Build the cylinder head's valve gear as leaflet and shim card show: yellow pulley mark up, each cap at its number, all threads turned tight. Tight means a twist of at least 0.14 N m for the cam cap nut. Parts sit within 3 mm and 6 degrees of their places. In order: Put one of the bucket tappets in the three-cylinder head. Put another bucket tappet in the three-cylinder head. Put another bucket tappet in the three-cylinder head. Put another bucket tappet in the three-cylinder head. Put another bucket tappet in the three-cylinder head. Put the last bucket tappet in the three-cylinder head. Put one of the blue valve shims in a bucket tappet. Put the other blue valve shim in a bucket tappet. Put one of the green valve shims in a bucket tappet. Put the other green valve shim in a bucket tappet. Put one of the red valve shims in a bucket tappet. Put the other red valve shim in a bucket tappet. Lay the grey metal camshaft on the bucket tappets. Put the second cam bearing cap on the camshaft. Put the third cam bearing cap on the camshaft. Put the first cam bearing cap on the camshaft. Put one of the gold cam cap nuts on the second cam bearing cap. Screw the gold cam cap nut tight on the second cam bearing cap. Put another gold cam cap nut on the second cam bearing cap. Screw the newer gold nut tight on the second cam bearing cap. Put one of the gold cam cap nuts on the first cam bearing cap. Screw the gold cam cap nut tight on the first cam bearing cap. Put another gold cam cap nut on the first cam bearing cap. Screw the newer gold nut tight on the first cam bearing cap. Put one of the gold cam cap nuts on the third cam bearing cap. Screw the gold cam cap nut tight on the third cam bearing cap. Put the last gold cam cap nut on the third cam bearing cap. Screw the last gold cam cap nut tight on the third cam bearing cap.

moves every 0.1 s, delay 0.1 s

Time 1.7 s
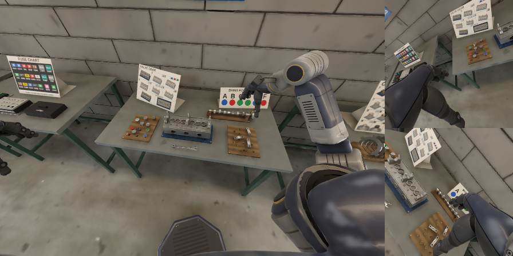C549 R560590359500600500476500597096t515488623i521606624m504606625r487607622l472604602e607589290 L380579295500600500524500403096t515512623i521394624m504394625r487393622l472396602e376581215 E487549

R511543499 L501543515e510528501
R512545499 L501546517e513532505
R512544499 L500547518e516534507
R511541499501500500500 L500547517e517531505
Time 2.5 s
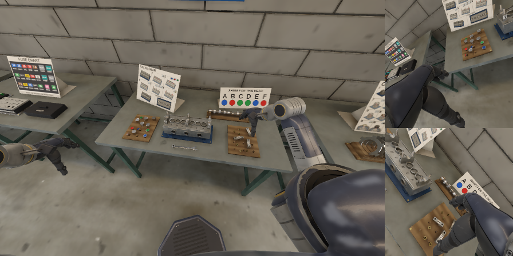C549 R569623359500600500476500597096t515488623i521606624m504606625r487607622l472604602e601611272 L380617310500600499523499403096t515512623i521394624m504394625r487393622l472396602e387605217 E487549

L500512504
hold
hold
hold
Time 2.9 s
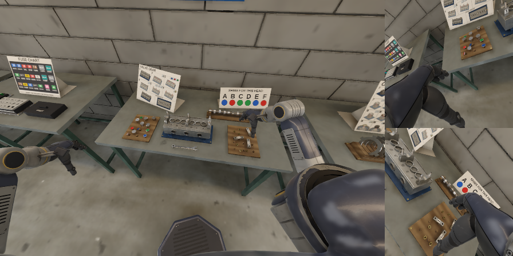C549 R569624359500600500476500597096t515488623i521606624m504606625r487607622l472604602e601611271 L380624312500600500523500403096t515512623i521394624m504394625r487393622l472396602e389607217 E487549

hold
hold
R500499498 L500499498
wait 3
B501501499
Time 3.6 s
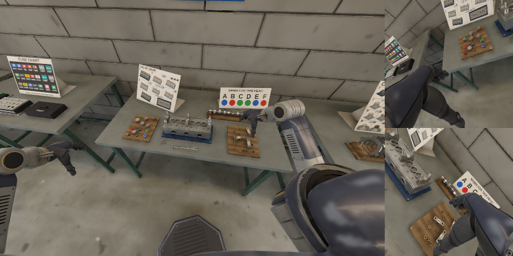C549 R569624359500600500476500597096t515488623i521606624m504606625r487607622l472604602e601611271 L379624312500600500524500403096t515512623i521394624m504394625r487393622l472396602e389607217 E487549

B507503493
B517507484
B528511474
B537515465
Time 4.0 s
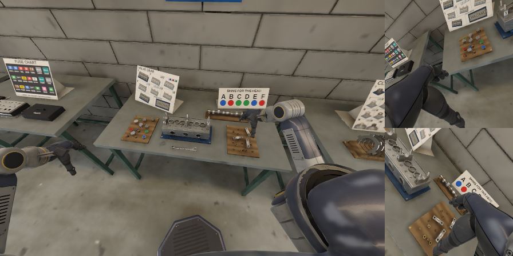C549 R569624360500600501476499597096t515488623i521606624m504606625r487607622l472604602e600611273 L379623313500600500524500403096t515512623i521394624m504394625r487393622l472396602e388608219 E487549

B545518458
B551519452
L500500500 B555520448
B556521447
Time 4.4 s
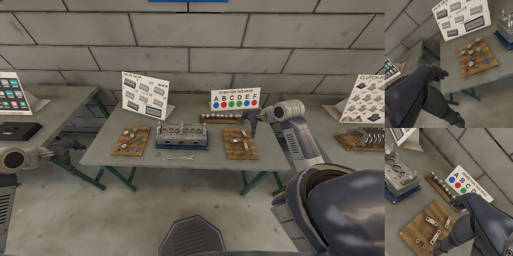C549 R569624359500600500476500597096t515488623i521606624m504606625r487607622l472604602e601611271 L380624312500600500524500403096t515512623i521394624m504394625r487393622l472396602e390607218 E487549

B555521448
B552520451
B547518455
R502499498 B540515462
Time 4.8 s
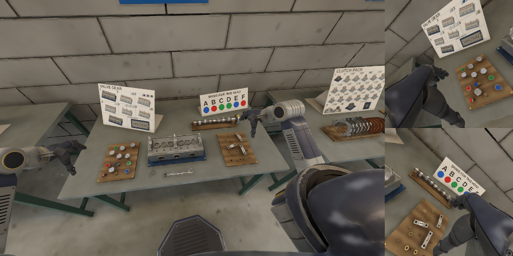C550 R569624359500600500476500597096t515488623i521606624m504606625r487607622l472604602e601611270 L380624312500600500524500403096t515512623i521394624m504394625r487393622l472396602e390607217 E487549

B532512470
B522509480
B511505490
hold
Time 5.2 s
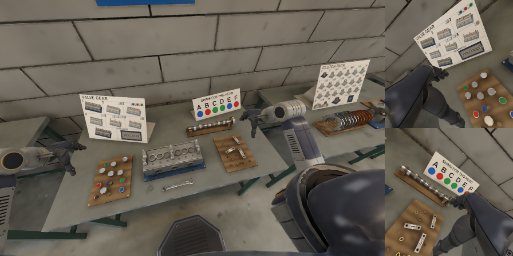C550 R569624358500600500476500597096t515488623i521606624m504606625r487607622l472604602e601611269 L380624311500600499524499403096t515512623i521394624m504394625r487393622l472396602e390607215 E487549

hold
hold
hold
hold
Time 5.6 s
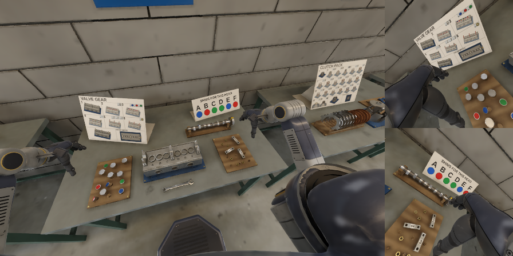C549 R569624359500600501476499597096t515488623i521606624m504606625r487607622l472604602e600611271 L380624312500600500524500403096t515512623i521394624m504394625r487393622l472396602e389608218 E487549

hold
hold
hold
hold
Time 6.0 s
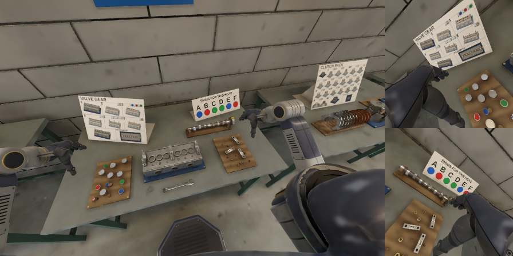C550 R569624359500600500476500597096t515488623i521606624m504606625r487607622l472604602e601611270 L380624312500600500524500403096t515512623i521394624m504394625r487393622l472396602e390607217 E487549

hold
E509500
E530499
E550498
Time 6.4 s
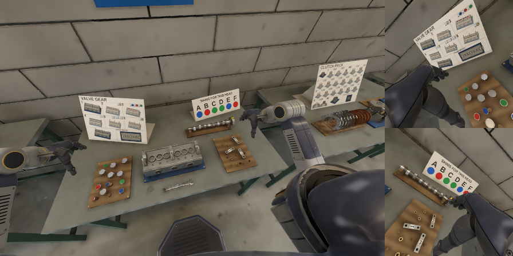C549 R570624358500600500477500597096t515488623i521606624m504606625r487607622l472604602e601611270 L380624313500600500523500403096t515512623i521394624m504394625r487393622l472396602e389607218 E487549

E554498
E538499
hold
hold
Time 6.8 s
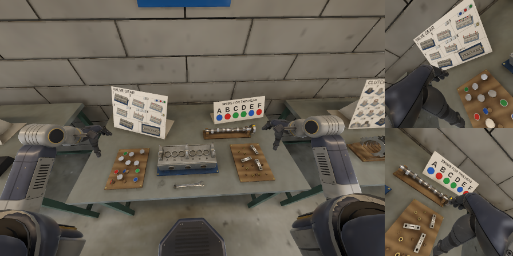C549 R594624342500600500497500600096t515488623i521606624m504606625r487607622l472604602e607611249 L399624335500600500503500400096t515512623i521394624m504394625r487393622l472396602e389608240 E499549

hold
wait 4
Li499500500m500508500r500502501
Li497500500m500530494r500525500l501510505
Li495500500m501552474r501555484l504540505
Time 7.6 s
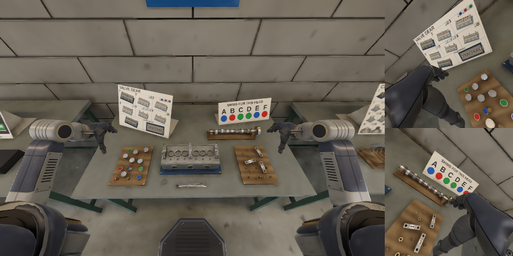C549 R597624339500600500499500600096t515488623i521606624m504606625r487607622l472604602e607611246 L402624337500600500501500400096t515512623i521394624m504396625r487394622l472396602e389608243 E500549

Li495500500m502550454r502558458l507562483
Lm502528458r502536447l506550456
Ll503522457
Ll500501478
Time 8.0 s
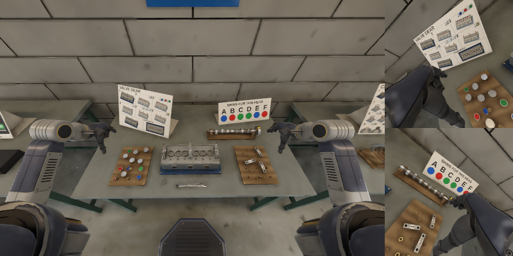C549 R597624339500600500499500600096t515488623i521606624m504606625r487607622l472604602e607611246 L402624337500600500501500400072t515512623i515395624m506455582r489459582l478460585e389608243 E500549

Lr500499497l500500494
Lr500500499l501500498
Ll501500498
Ll501500498
Ll500500498
hold
